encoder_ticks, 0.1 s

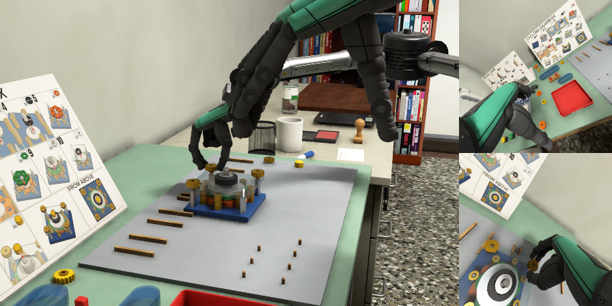R joints 115 54 -101 93 -117 66 -120, 661 -274 79, -1 -1 -100, 97 -24 -1, 26, tips 15 26 124, 24 66 125, 6 67 125, -9 40 66, -21 39 60. L joints 114 82 -51 126 93 -101 43, 423 292 307, 0 0 -100, -100 0 0, 96, tips 15 12 123, 21 -106 124, 4 -106 125, -13 -107 122, -28 -104 102. Torso joints 130. Base. Camera 401 732 408, 21 -94 -28, -98 -22 1
3355,2667,902,3109,718,2794,682,26,15,26,124,24,66,125,6,67,125,-9,40,66,-21,39,60,3343,2978,1473,3484,3103,905,2541,96,15,12,123,21,-106,124,4,-106,125,-13,-107,122,-28,-104,102,130,0,0,2048

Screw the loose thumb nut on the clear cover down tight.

3341,2705,921,3098,808,2691,441,19,15,30,124,23,62,125,6,64,125,-9,40,66,-21,39,60,3343,2979,1473,3484,3103,905,2540,96,15,12,123,21,-106,124,4,-106,125,-13,-107,122,-28,-104,102,130,0,0,2048
